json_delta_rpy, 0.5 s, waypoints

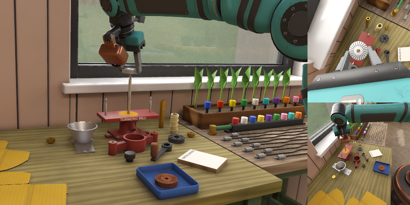R 848 253 228, 32 -29 -90, -67 -74 0, 52. Camera -184 552 372, 91 -34 -23, -34 -94 7

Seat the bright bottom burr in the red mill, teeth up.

{"arm": {"position": {"x": 0.0, "y": -0.3, "z": -75.5}, "rotation": {"roll": -0.1, "pitch": 0.0, "yaw": 0.0}, "grip": 0.38}}
